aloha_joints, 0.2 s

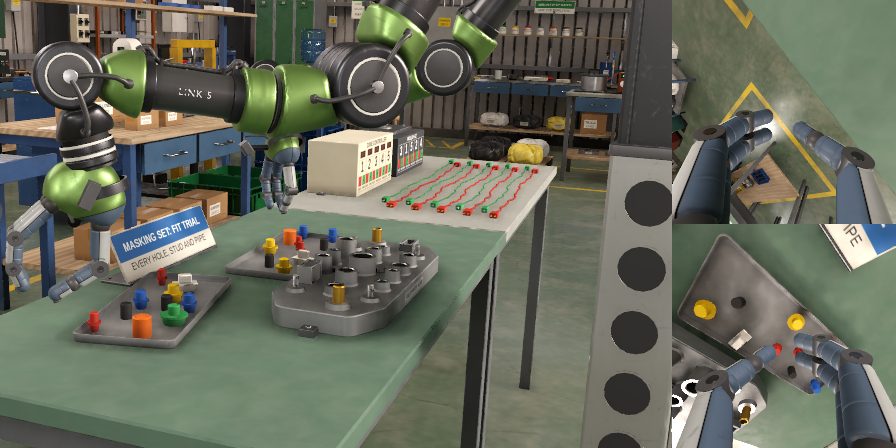R joints -12 28 61 26 -112 53, 576 -75 111, 7 -6 -100, 82 -57 9, 19, tips 0 -17 143, 12 19 145, -12 19 145. L joints 48 25 72 -2 -111 0, 464 650 149, 28 34 -90, -61 -66 -44, 22, tips 0 18 143, 12 -20 145, -12 -20 145. Torso joints 818. Base. Camera -223 1313 430, 43 -88 -22, -90 -44 3
[0.832, 0.436, 1.262, -0.027, -1.937, -0.002, 0.17, 0.000, 0.018, 0.143, 0.012, -0.020, 0.145, -0.012, -0.020, 0.145, -0.218, 0.480, 1.072, 0.461, -1.957, 0.919, 0.15, 0.000, -0.017, 0.143, 0.012, 0.019, 0.145, -0.012, 0.019, 0.145, 0.818, 0.000, 0.000, 0.000]

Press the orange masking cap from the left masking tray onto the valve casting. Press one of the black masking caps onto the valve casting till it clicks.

[0.765, 0.409, 1.287, 0.132, -1.930, 0.294, 0.26, 0.000, 0.026, 0.145, 0.012, -0.025, 0.146, -0.012, -0.025, 0.146, -0.164, 0.421, 1.158, 0.501, -1.931, 1.019, 0.09, 0.000, -0.011, 0.142, 0.012, 0.013, 0.144, -0.012, 0.013, 0.144, 0.818, 0.000, 0.000, 0.000]
